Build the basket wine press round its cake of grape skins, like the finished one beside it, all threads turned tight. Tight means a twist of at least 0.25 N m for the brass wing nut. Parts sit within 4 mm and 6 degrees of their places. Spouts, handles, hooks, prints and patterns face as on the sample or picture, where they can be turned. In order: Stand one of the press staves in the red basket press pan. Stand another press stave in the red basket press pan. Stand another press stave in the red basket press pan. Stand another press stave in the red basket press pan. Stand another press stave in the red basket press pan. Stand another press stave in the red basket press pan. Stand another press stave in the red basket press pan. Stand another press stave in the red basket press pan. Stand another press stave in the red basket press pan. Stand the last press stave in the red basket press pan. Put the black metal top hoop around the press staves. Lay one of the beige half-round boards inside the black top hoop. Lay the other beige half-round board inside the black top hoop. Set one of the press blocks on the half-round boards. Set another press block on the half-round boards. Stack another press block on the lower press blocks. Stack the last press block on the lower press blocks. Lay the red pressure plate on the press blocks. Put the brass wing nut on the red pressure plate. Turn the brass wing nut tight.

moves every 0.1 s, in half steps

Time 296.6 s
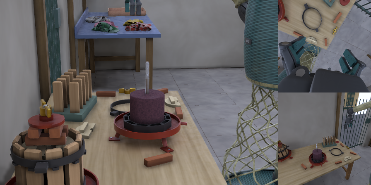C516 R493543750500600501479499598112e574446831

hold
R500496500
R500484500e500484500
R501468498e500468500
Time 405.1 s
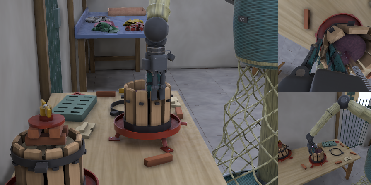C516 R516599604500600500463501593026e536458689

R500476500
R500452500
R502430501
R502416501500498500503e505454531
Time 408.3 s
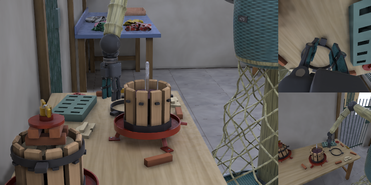C516 R470626687500600500424500565045e499470749

R501500498500498500500
hold
hold
hold
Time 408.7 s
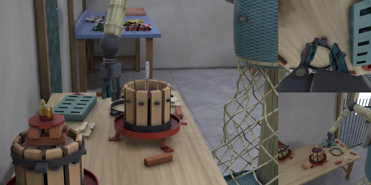C516 R470627687500600500423500564045e499470749

Re493510524
Re483528549
Re479536561
R499500502e481540562
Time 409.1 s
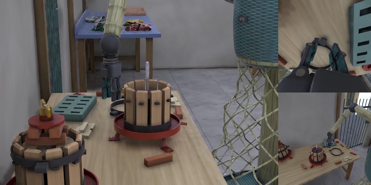C516 R470626687500600500423500564045e496474757

Re481546565
Re482550563
Re485550563
Re486558561
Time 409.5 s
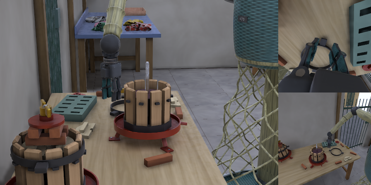C516 R470626687500600500423500564045e492485771

Re489560561
R500500503e491564555
Re494564554
Re495566548
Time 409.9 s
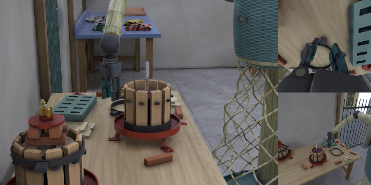C516 R470626687500600500423500564045e490498783

Re499564543
R500502500e500568542
R500502500500502500500e502560536
R500500500e502534518
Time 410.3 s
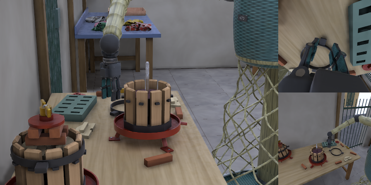C516 R470627687500600500424500565045e490511792

hold
hold
hold
hold
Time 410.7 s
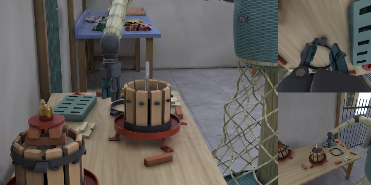C516 R470627687500600500424500565045e491513793

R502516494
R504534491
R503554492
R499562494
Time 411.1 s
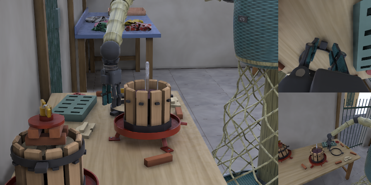C516 R471635686501600500424500565045e490516789

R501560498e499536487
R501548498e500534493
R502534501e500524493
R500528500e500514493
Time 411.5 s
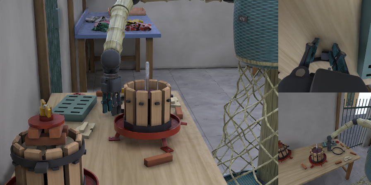C516 R471643686500600501424499565044e490522786

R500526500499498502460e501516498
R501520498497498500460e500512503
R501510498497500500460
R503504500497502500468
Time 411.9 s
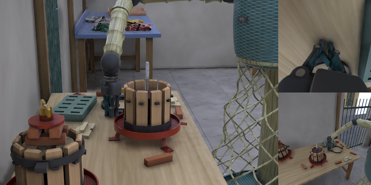C516 R470646686500600501423499564015e490524786

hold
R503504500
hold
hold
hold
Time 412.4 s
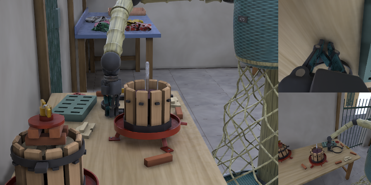C516 R471645686500600500424500565014e490523786

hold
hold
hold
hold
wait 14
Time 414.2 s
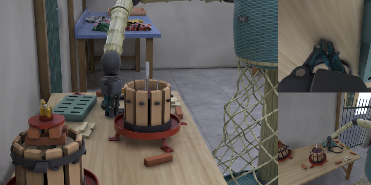C516 R471645686500600500424500565014e490523786

hold
hold
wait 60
R503490500500492500525
R506474502500480500500
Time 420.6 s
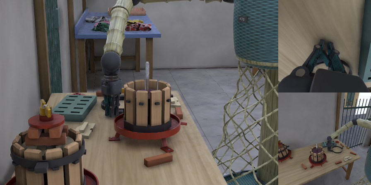C516 R471645686500600500422500563018e490523786

R513464506499458502500e502480518
R520464509499438502500e502480521
R528474512500432500500e501478516
R531484512501434498500e501482516
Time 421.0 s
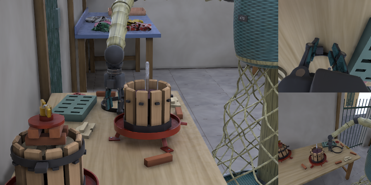C516 R475638688500600500404500528045e490518790

R526486508500450500500e501486513
R520488509502466501500e500490510
R513494506
R506500502501494498500
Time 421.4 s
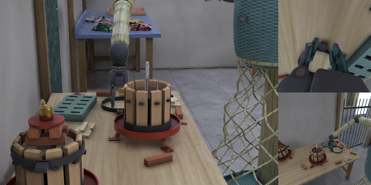C516 R479636690499600500400499500046e490516792

hold
hold
R498524499500502500500
R497546500
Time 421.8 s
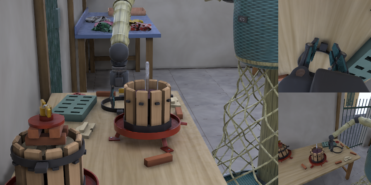C516 R479638689500600500400500500046e490517792

R497550500500502500500e500534490
R498538499
R502522501
hold
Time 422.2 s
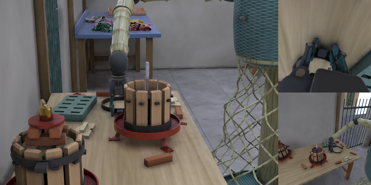C516 R479646690500600500400500501046e490522790

R501498498
R501498498500500500460
R501500498500500500460
R500500500500500500460
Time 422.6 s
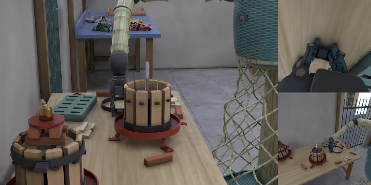C516 R479646689500600500400500501032e490522790

R500500500500500500468
hold
hold
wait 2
R502482501497500500500
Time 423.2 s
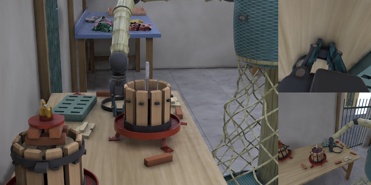C516 R479646690500600500400500501027e490522790

R502462501494500501500
R500436503492500501500e505468538
R500416503490500500500e508464547
R500400503488500499500
